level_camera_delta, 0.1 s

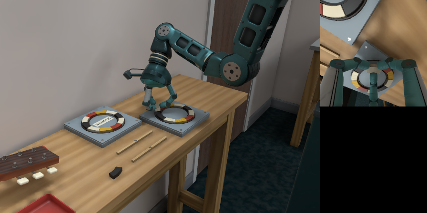R 0 468 927, 2 100 4, 50 -5 87, 20, tips 0 -19 136, 15 9 136, -17 10 137. Base. Camera 508, 1 45 89, 100 -3 0

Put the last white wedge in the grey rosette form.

R501505499496502502485t500501500i496499497m505497497 B500500500
